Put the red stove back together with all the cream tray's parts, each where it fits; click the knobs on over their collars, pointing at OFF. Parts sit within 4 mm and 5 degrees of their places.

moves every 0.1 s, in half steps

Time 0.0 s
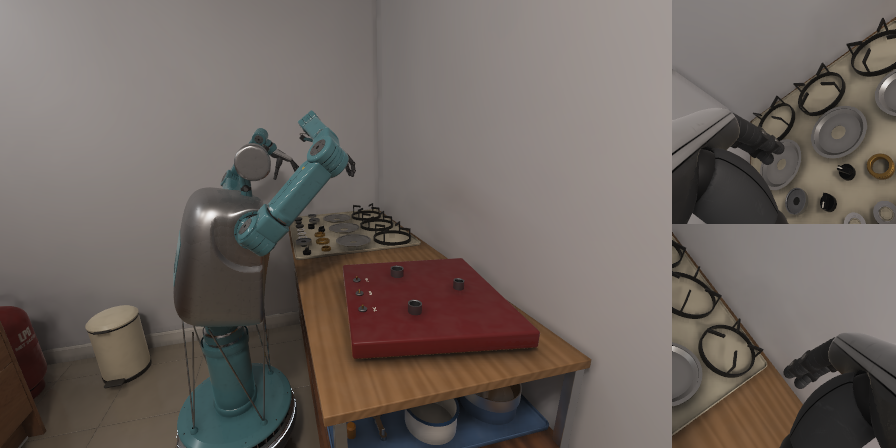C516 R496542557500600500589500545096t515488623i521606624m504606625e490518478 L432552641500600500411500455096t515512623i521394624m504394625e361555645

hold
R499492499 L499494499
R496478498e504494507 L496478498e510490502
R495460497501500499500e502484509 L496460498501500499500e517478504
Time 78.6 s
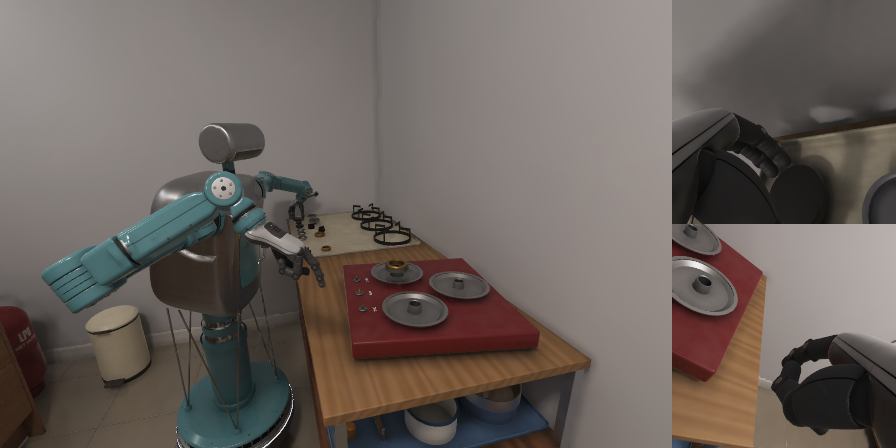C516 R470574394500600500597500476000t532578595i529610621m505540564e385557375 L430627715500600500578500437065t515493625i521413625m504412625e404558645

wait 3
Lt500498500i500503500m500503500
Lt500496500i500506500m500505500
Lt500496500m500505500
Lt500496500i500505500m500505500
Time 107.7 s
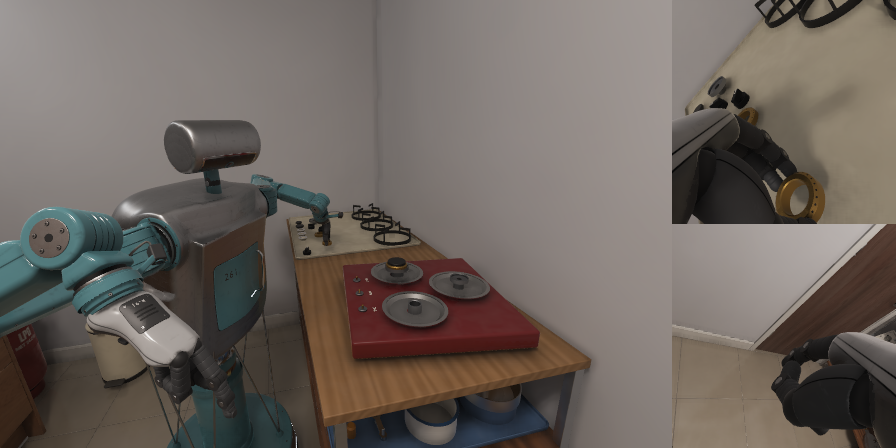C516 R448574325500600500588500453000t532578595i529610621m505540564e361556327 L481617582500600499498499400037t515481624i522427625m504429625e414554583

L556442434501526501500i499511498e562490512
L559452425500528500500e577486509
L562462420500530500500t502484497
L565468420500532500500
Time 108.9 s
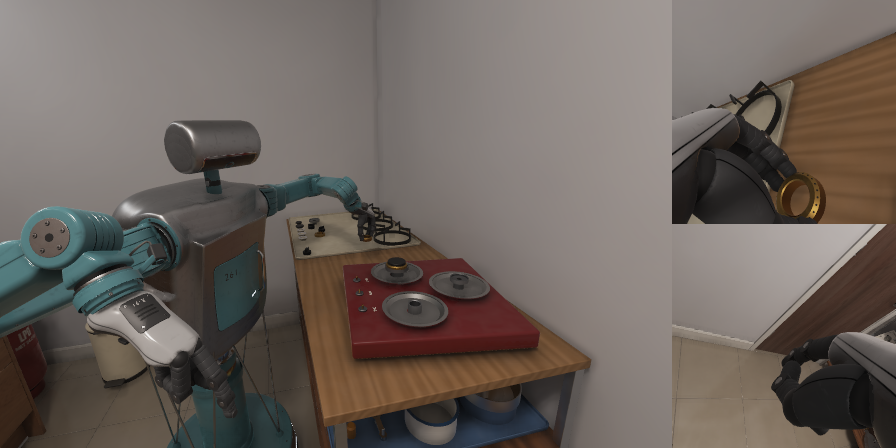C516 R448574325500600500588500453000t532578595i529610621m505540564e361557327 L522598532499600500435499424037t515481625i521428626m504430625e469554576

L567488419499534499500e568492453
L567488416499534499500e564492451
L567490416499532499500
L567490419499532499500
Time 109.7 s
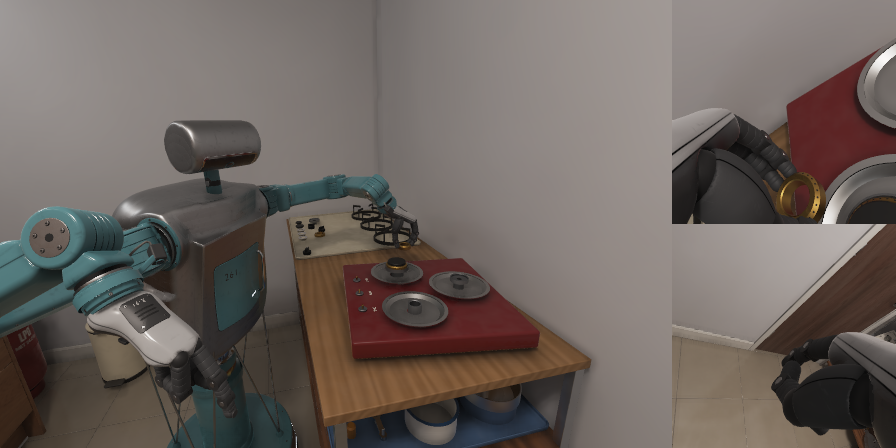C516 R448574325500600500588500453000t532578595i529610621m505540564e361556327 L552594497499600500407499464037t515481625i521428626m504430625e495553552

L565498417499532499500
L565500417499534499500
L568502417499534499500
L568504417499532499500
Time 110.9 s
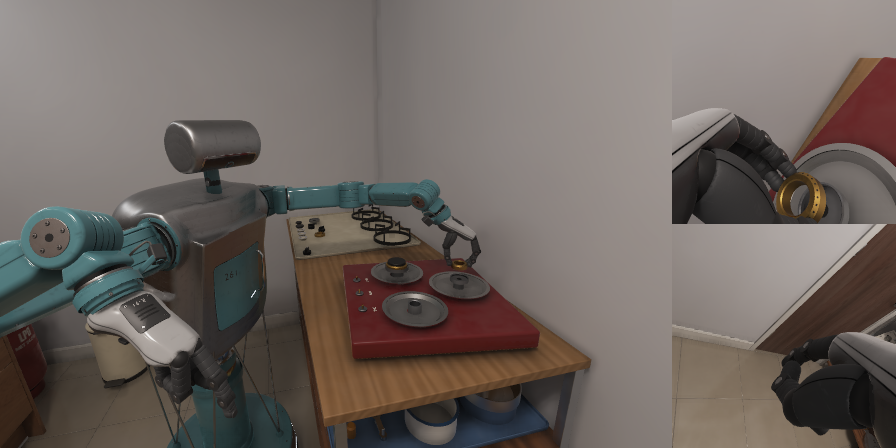C516 R448574325500600500588500453000t532578595i529610621m505540564e361556327 L582595460500600500401500514037t515481625i521428626m504430625e507554516

L500504500
L503520500
L504536502
L504540502
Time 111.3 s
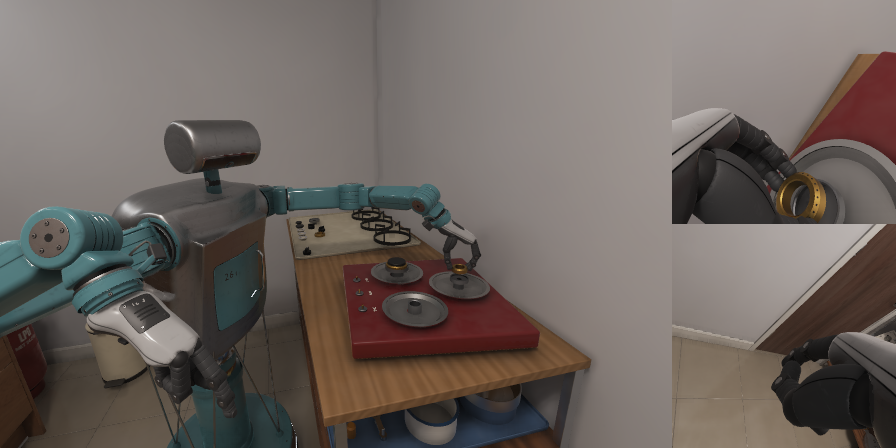C516 R448574325500600500588500453000t532578595i529610621m505540564e361556327 L582600460500600500401500514037t515481625i521428626m504430625e507556516

L501532501
L501518501
hold
hold
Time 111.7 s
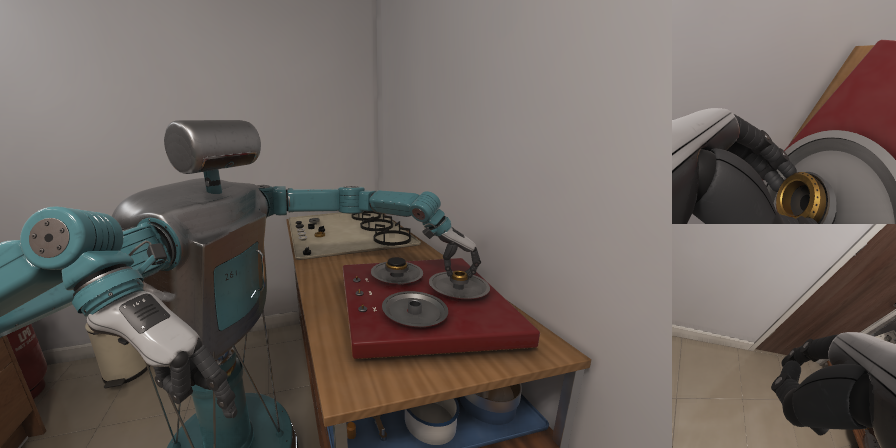C516 R448574325500600500588500453000t532578595i529610621m505540564e361556327 L583604460500600500401500514037t515481625i521428626m504430625e507558516

hold
L497502500t501492499i500505499m500502500
L497504500t500499500i500501500m500501500
Lt500501500i500499500m500499500
Lt500501500i500498500m500498500
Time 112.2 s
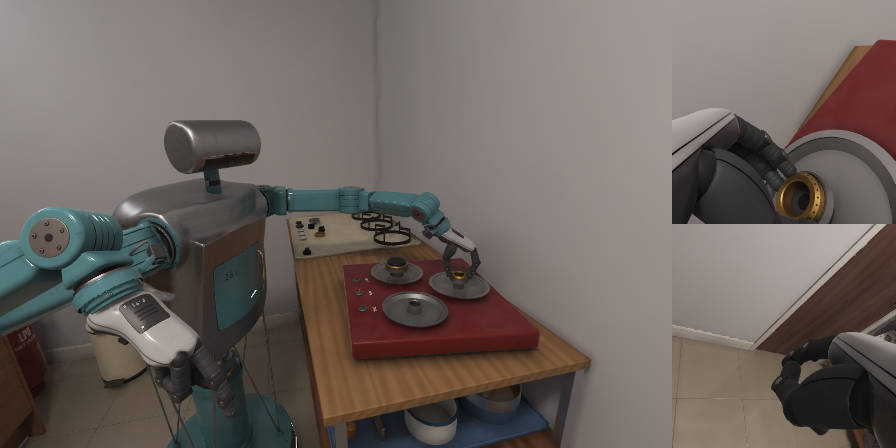C516 R448574325500600500588500453000t532578595i529610621m505540564e361556327 L583604460500600500401500514039t515483625i521427626m504429625e507559516

Lt500502500i500498500m500497500
L499498501t500503500i500497500m500496500
L492480512499496501500t500506500i500493500m500489500
L486462529499490501500t500504500m500489500
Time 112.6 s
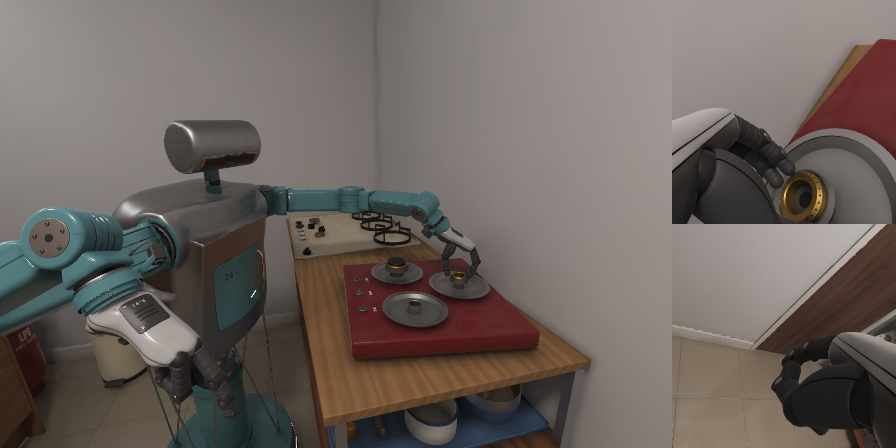C516 R448574325500600500588500453000t532578595i529610621m505540564e361556327 L582603461500600500401500513047t515486625i521423626m504424625e507558518

L468464558500478500500m500494500
L453480582500468500500i500499500m500499500e484486584
L448494598500464500500m500501500
L446500599501464501500m500501500
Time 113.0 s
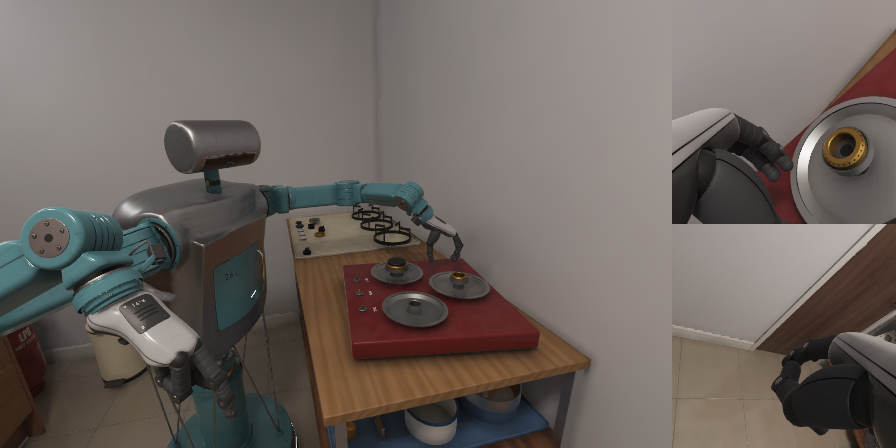C516 R448574325500600500588500453000t532578595i529610621m505540564e361556327 L573598477500600499400500492055t515488625i521419626m504418625e504555534

L446502599501462501500t500499500
L445502598500462503500
L446504599500462503500
L446506599501462501500e460496566
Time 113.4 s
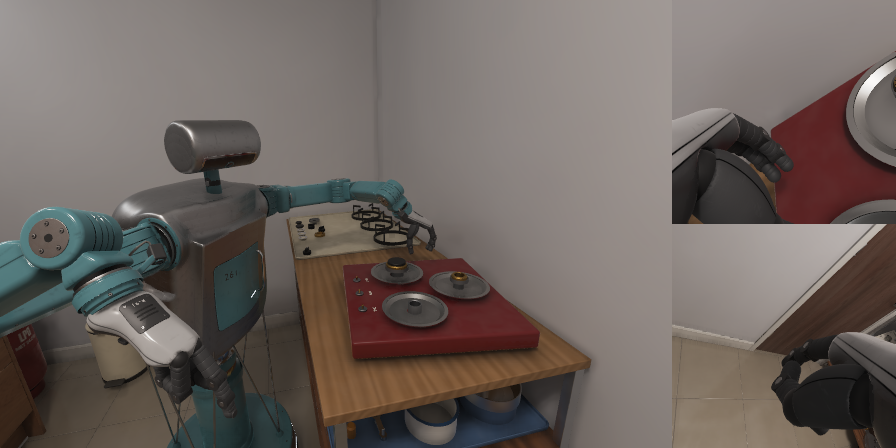C516 R448574325500600500588500453000t532578595i529610621m505540564e361556327 L561598498500600499406500465054t515488625i521419626m504418625e496556550

L445508598501464501500e454494565
L445508598500464503500
L446508599500462503500
L446508599501462501500
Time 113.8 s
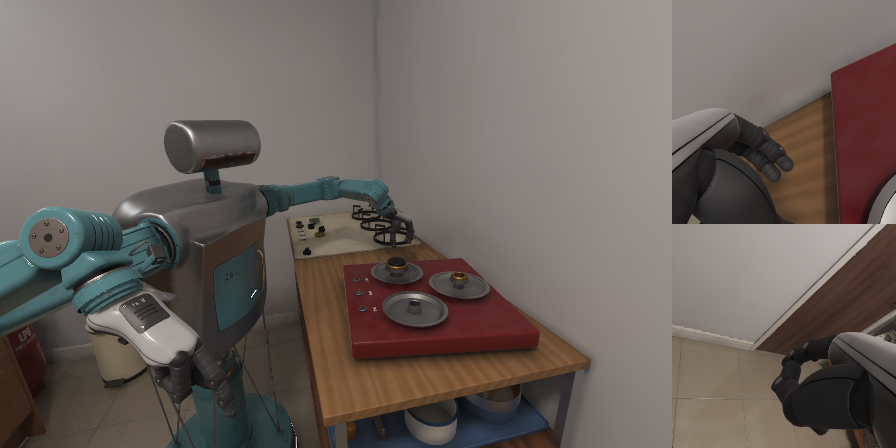C516 R448574325500600500588500453000t532578595i529610621m505540564e361556327 L549600519500600499419500441054t515488625i521419626m504418625e485556564

L446508599501462501500
L445510598501462501500
L447510596501464501500
L447510596501464501500
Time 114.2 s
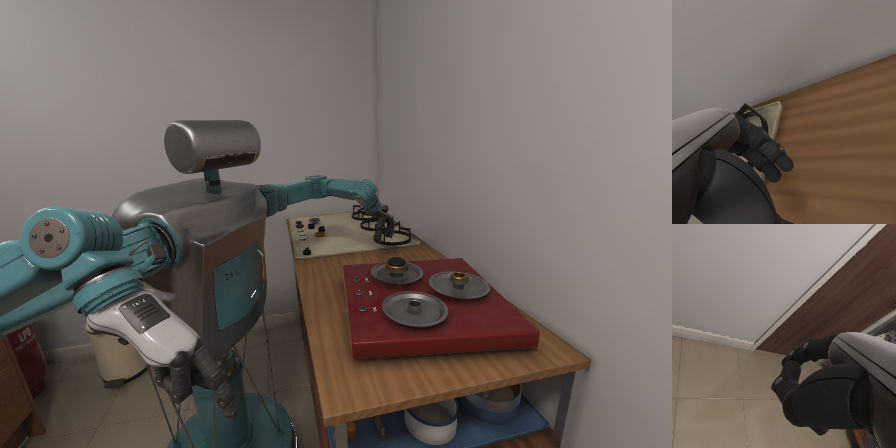C516 R448574325500600500588500453000t532578595i529610621m505540564e361556327 L537602540500600500439500421054t515487625i521419626m504418625e472555574

L447510596499464501500
L448510598500462500500
L448510598501462501500
L447510596501464501500
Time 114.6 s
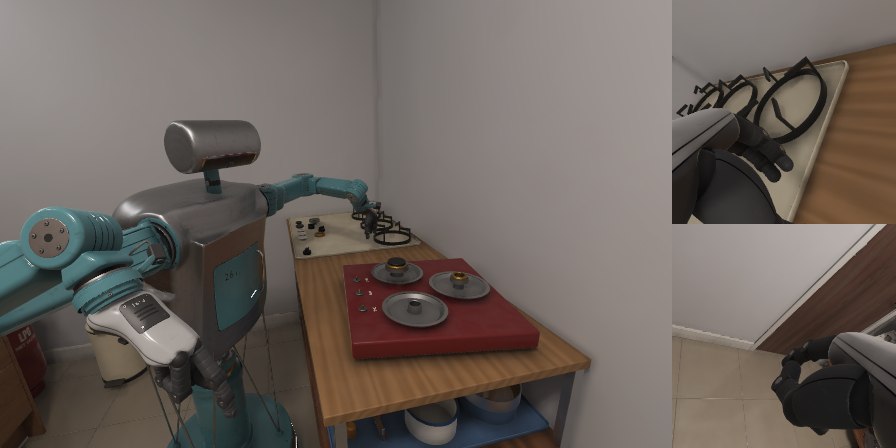C516 R448574325500600500588500453000t532578595i529610621m505540564e361556327 L526604560500600499463499407054t515488625i521419626m504418625e457554581

L445512598501464501500e435496520
L445512598500464500500
L447512596500464500500
L447512596501464501500
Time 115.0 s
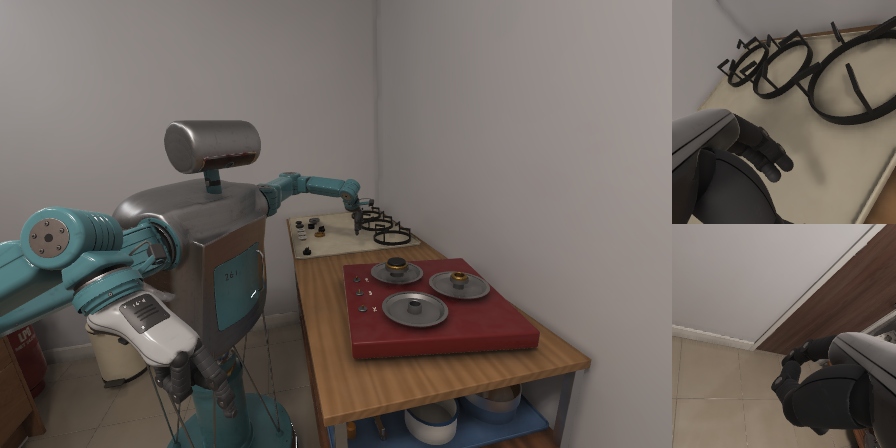C516 R448574325500600500588500453000t532578595i529610621m505540564e361557327 L514606581500600499489499401054t515487625i521419626m504418625e443552585

L447512596501464501500
L447514596500464500500
L447514596500462500500e464502502
L447514596501462501500
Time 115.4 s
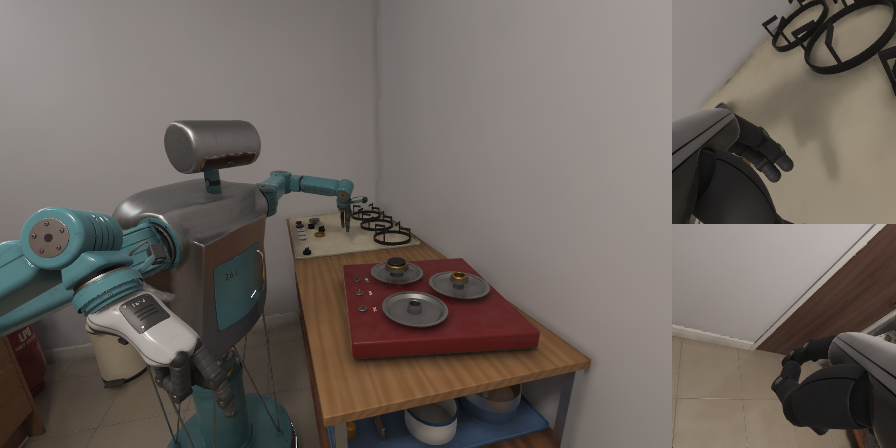C516 R448574325500600500588500453000t532578595i529610621m505540564e361556327 L502609602500600499516499401054t515487625i521419626m504418625e433551585

L448514595503464500500
L450514591503466500500
L459512574500472500500
L470508554500480500500
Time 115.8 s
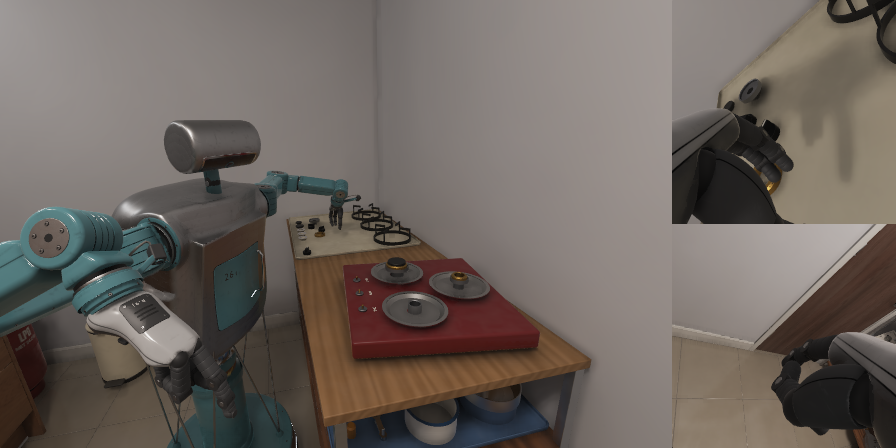C516 R448574325500600500588500453000t532578595i529610621m505540564e361556327 L491612621500600499540499408054t515487625i521419626m504418625e430551585

L484504527
hold
L500500500
hold
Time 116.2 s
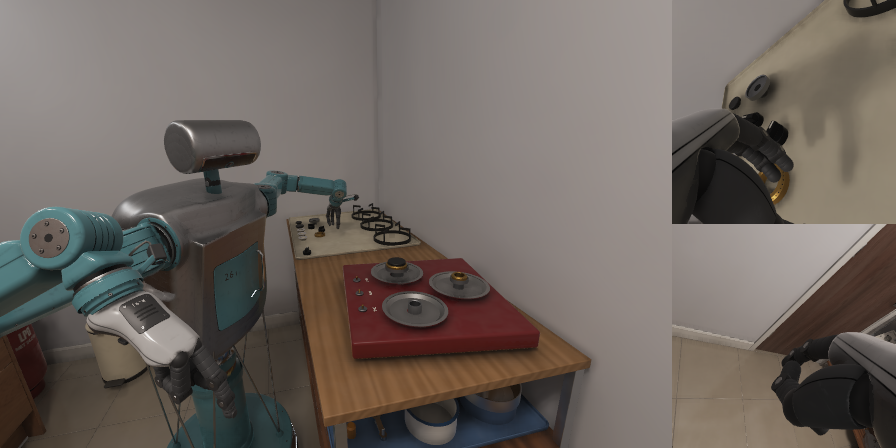C516 R448574325500600500588500453000t532578595i529610621m505540564e361556327 L489613624500600499544499410054t515487625i521419626m504418625e430551585

B500501501
B499503510
B497508527
B495513544
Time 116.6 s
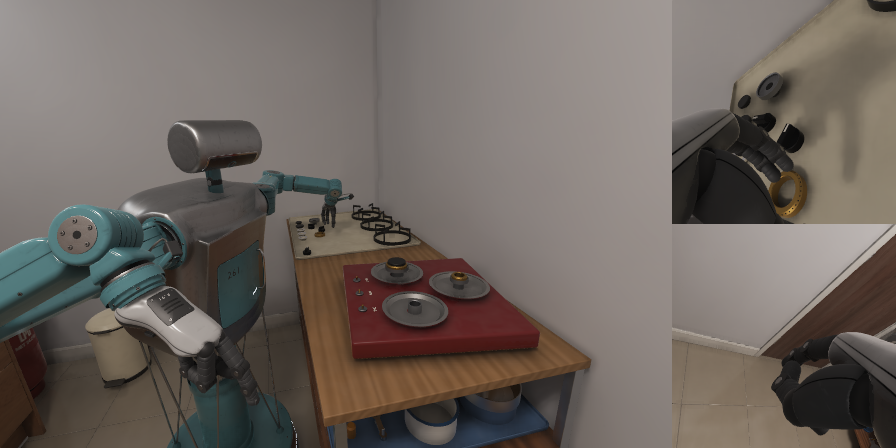C516 R456574330500600500591500458000t532578595i529610621m505540564e366556328 L480613632500600500549500413054t515487625i521419626m504419625e425551589

B493516555
B493517559
B494515555
B495512545
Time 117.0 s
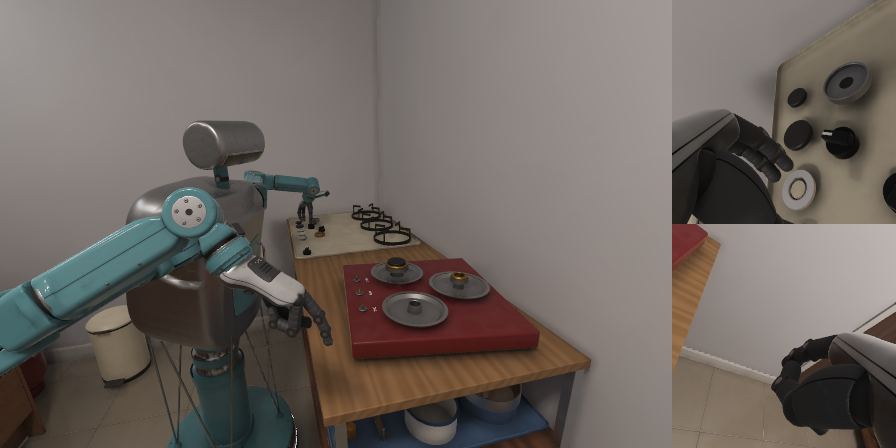C516 R477574352500600500597500474000t532578595i529610621m505540564e389556334 L448613653500600499563499422054t515487625i521419626m504419625e402551601

B496508529
B499503511
hold
hold
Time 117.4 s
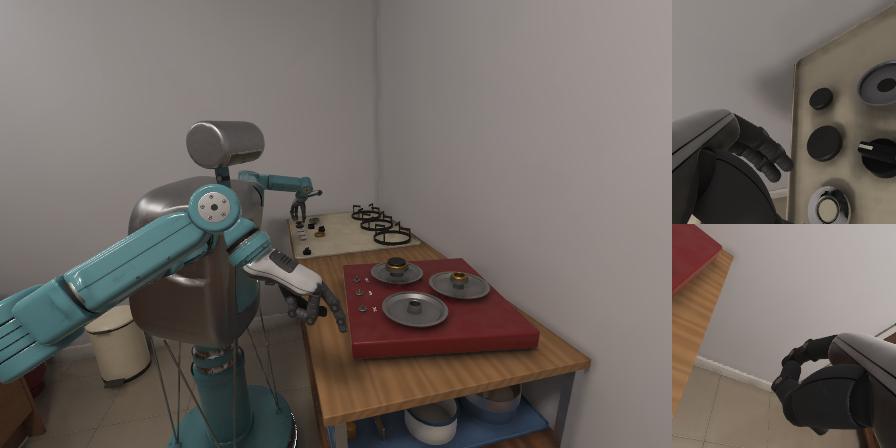C516 R480574356500600500597500477000t532578595i529610621m505540564e395556336 L441613656500600499566499425054t515487625i521419626m504419625e394551604

hold
hold
hold
L500504500
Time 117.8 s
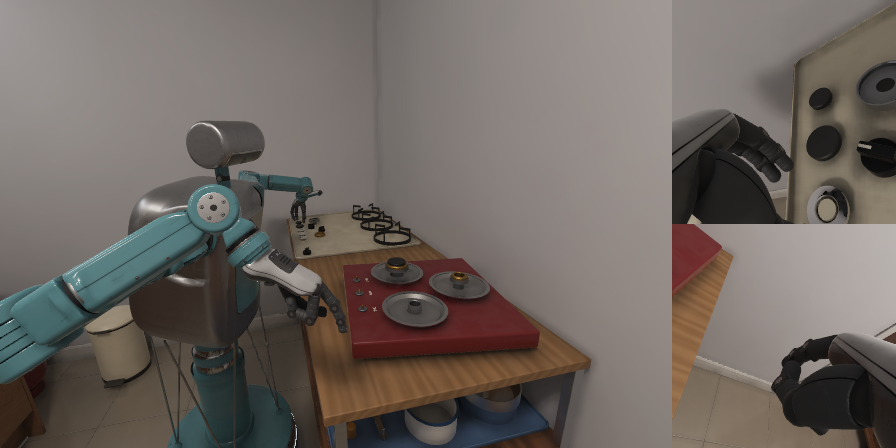C516 R480574356500600500597500477000t532578595i529610621m505540564e395556336 L441613656500600499566499425054t515487625i521419626m504419625e394551603

L500522503
L500542506
L501548504
L501546501503498500500
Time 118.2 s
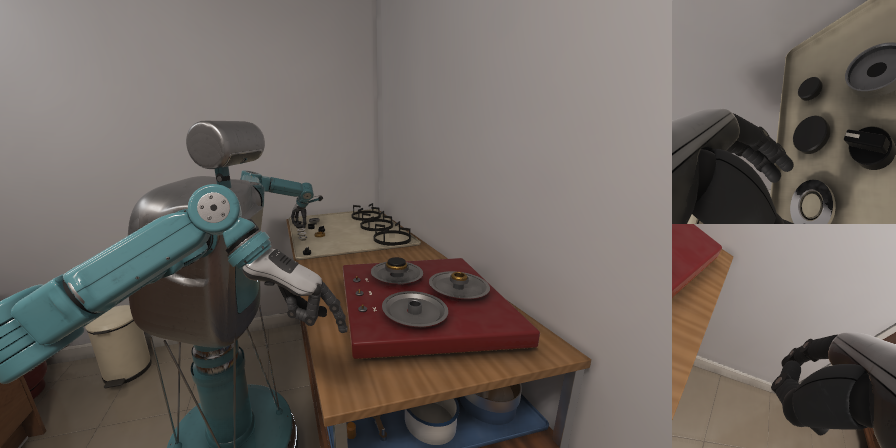C516 R480574356500600500597500477000t532578595i529610621m505540564e395556336 L441621657500600499566499425054t515487625i521419626m504419625e396551604

L499538501
L500528500500500500500
L500516500
hold
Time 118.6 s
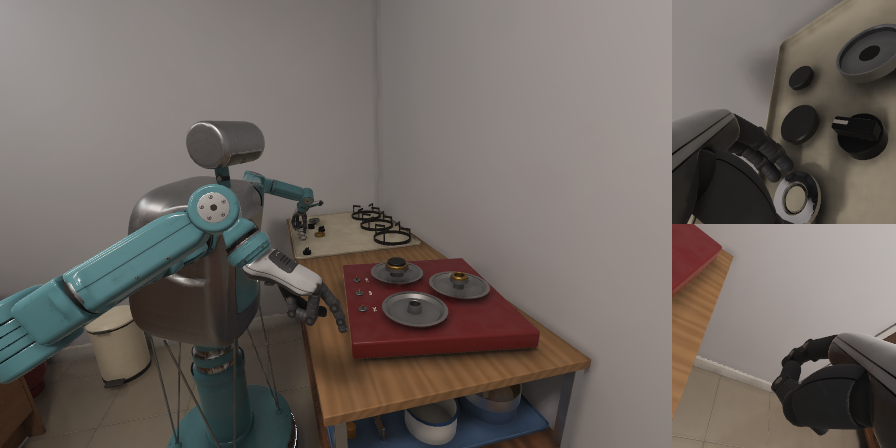C516 R480574356500600500597500477000t532578595i529610621m505540564e395556336 L441627657500600500566500425054t515487625i521419626m504419625e399552605

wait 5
L501500499
hold
hold
hold
Lt500495500i500505500m500505500
hold
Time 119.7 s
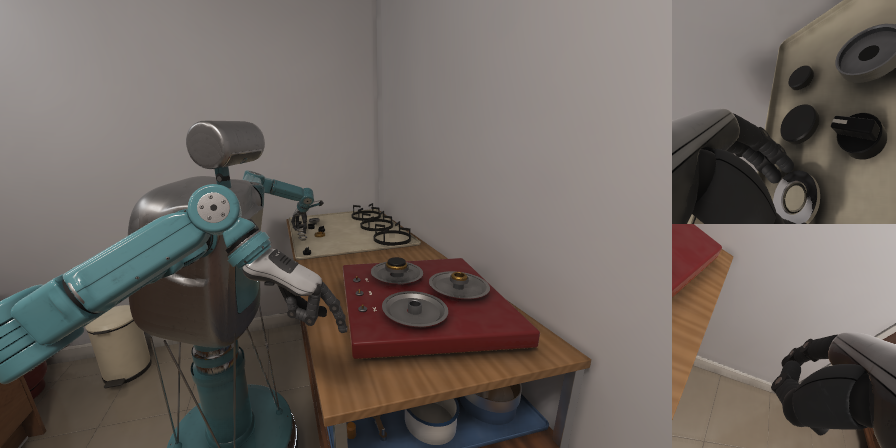C516 R480574356500600500597500477000t532578595i529610621m505540564e395556336 L442627657500600500566500425049t515485625i521421626m504421625e399552605

Li500505500m500505500
Lt500496500i500506500m500505500
Lt500495500i500506500m500505500
Lt500500499i500501500m500505500
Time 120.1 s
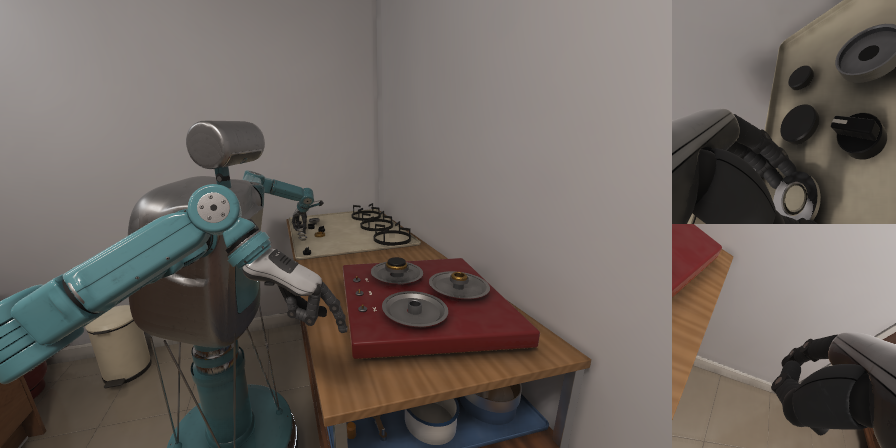C516 R480574356500600500597500477000t532578595i529610621m505540564e395556336 L442627657500600500566500425041t515483625i521426626m504427626e399552605

Lt500499500i500502500m500501500
Lt500493499i499506499
Lt501487498i499508498m500502499
hold
L502484496500502500500i500508498m500503499
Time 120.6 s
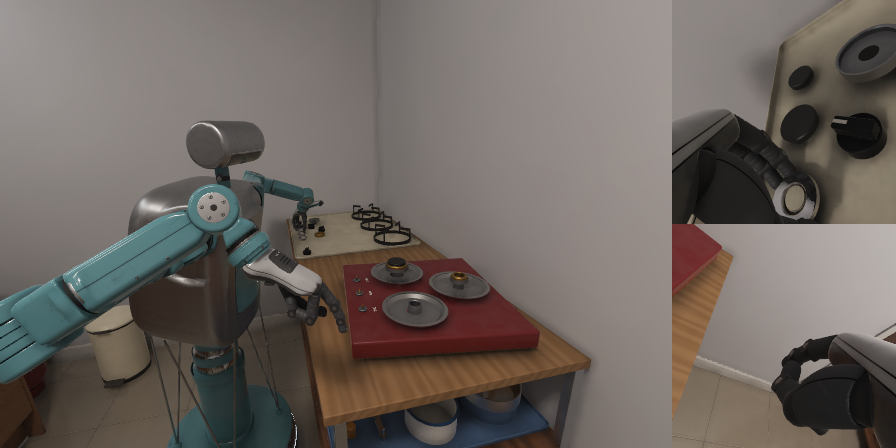C516 R480574356500600500597500477000t532578595i529610621m505540564e395556336 L442627657500600500566500425039t515482624i521427625m504427625e399552605

L508458491500504500500m500504499
L523444472500512500500
L543444446500526500500e482494495
L558452427500534500500t501487498i499509499e489498497
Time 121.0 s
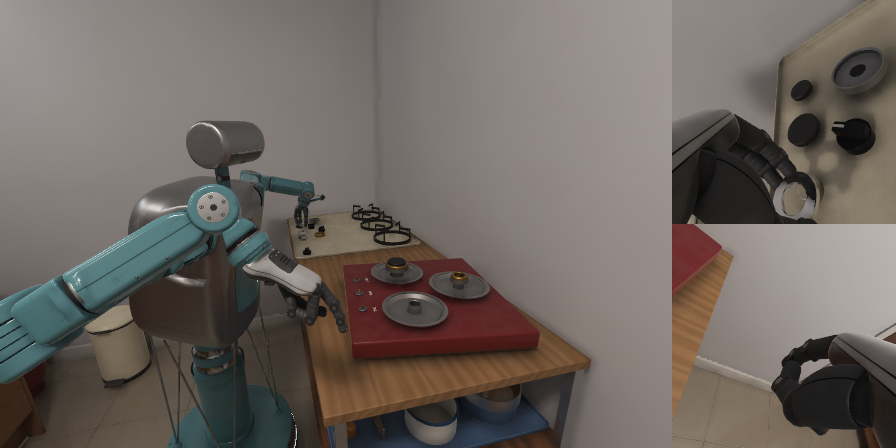C516 R480574356500600500597500477000t532578595i529610621m505540564e395556336 L447616651500600500558500419039t515482624i521427625m504427625e395551604

L563462417500538500500t501485498i499510499m500504499e500500500
L563472414499538501500i499510498
L561478416499538501500i500511498
L560482414499538499500
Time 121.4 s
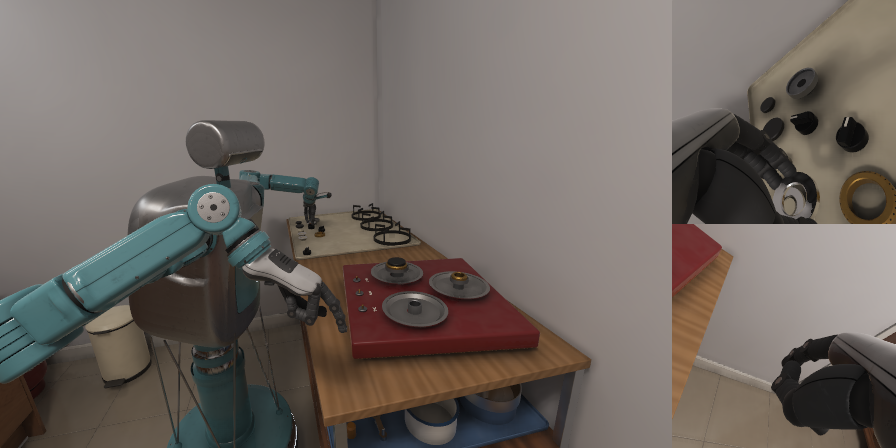C516 R480574356500600500597500477000t532578595i529610621m505540564e395556336 L460609633500600501533501406039t515481625i521427626m504428625e396550604

L556482412499538499500
L554484411499540501500
L553486412499540501500
L552488414499538501500
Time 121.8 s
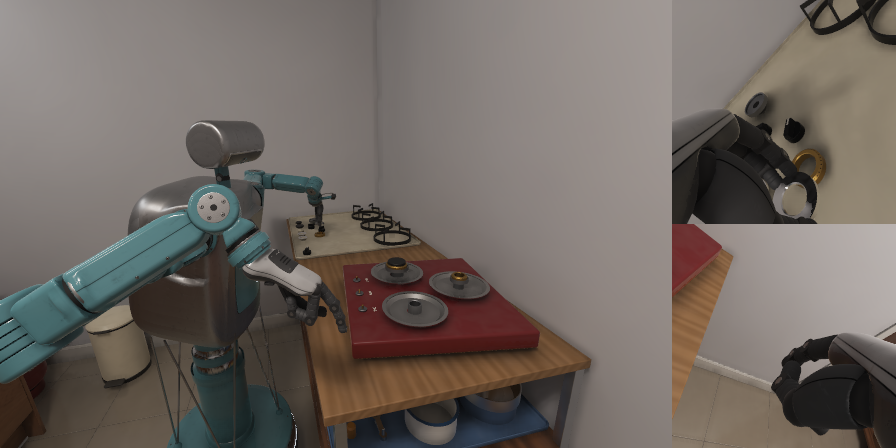C516 R480574356500600500597500477000t532578595i529610621m505540564e395556336 L472606614500600501504501400039t515481625i522427626m504428625e402550605

L550488412499538499500e545514505
L548490409499538499500
L546490410497538500500
L543492410499538501500
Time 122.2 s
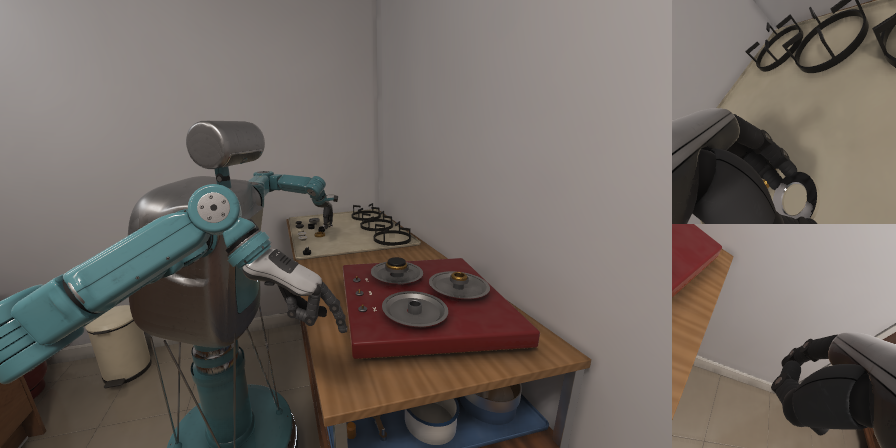C516 R480574356500600500597500477000t532578595i529610621m505540564e395556336 L483603595500600500476500403039t515481625i522427626m504428625e413552607

L542492409500538500500
L539494409500540500500
L538494407499540501500
L535494407499538501500
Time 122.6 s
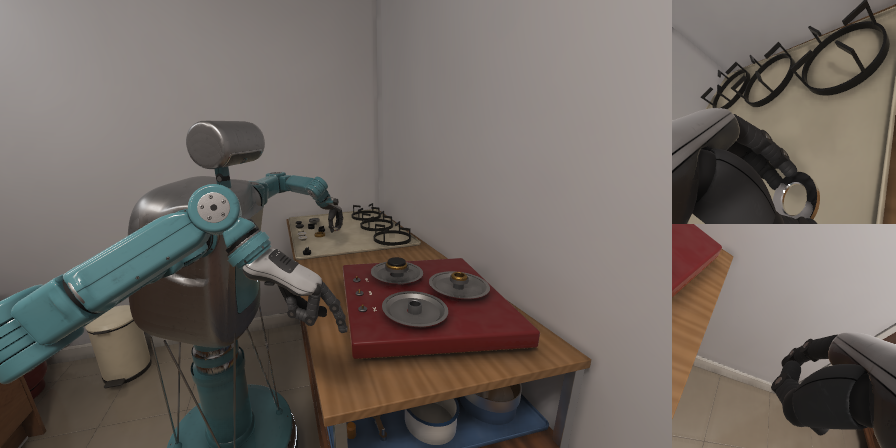C516 R480574356500600500597500477000t532578595i529610621m505540564e395556336 L492602575500600501449500414039t515481625i522427626m504428625e428554606

L535494407499538499500
L532496407499538499500
L531496405500538500500e573502477
L528496405499538501500
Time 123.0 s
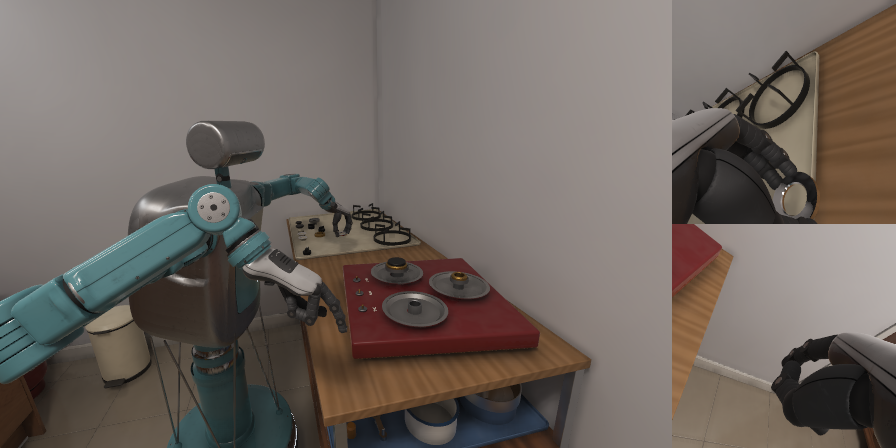C516 R480574357500600500597500477000t532578595i529610621m505540564e395556336 L499601555500600501427500432039t515481625i522427626m504428625e444556601

L527496404499540501500
L524498404499540499500
L521498403499538499500
L521498403500538500500
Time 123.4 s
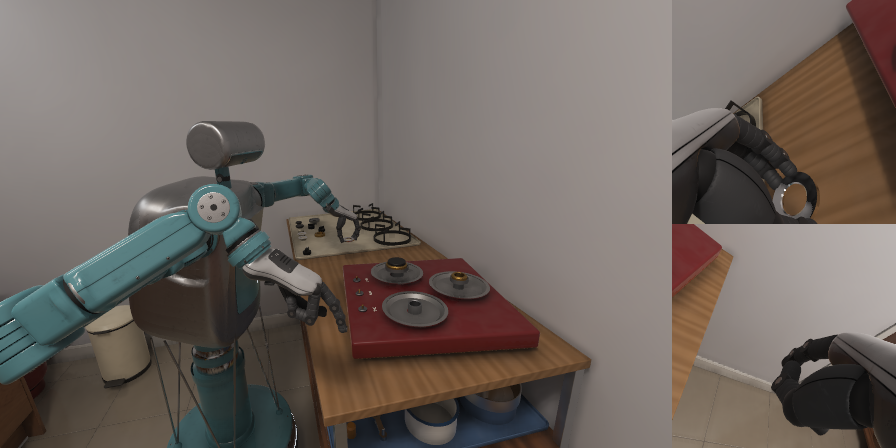C516 R480574356500600500597500477000t532578595i529610621m505540564e395557336 L504600534500600501410500456039t515481625i522427626m504428625e460557593

L520498402500538500500
L517500402497538500500e554498449
L514500402497538500500
L513500400499540499500
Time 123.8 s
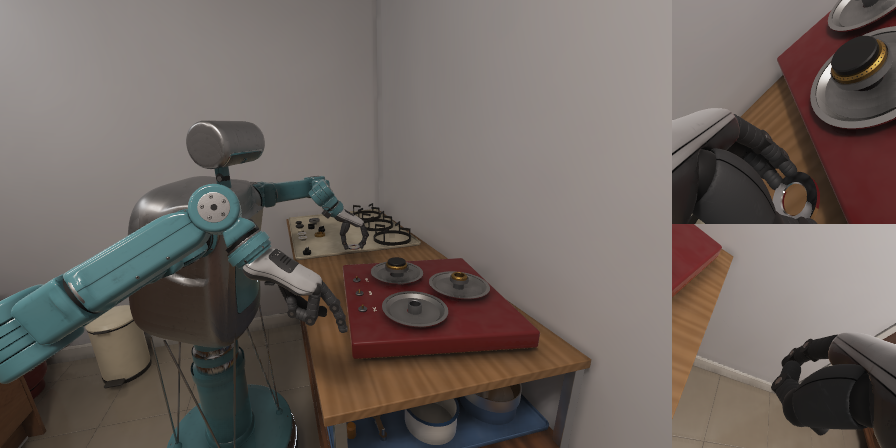C516 R480574356500600500597500477000t532578595i529610621m505540564e395556336 L508600513500600500401500483039t515481625i522427626m504428625e472557581

L510502400500540500500
L510502400499538501500
L507502400497538500500e537498437
L504502400499538499500
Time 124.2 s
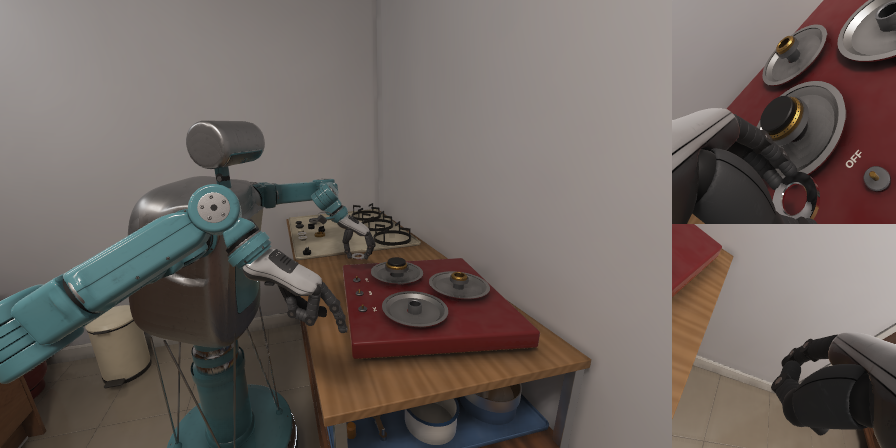C516 R480574356500600500597500477000t532578595i529610621m505540564e395556336 L511601491499600500401499512039t515481625i522427626m504428625e482558567

L503502398499538499500
L501504397499538499500
L499506397499538499500
L497506398499540501500e518500430
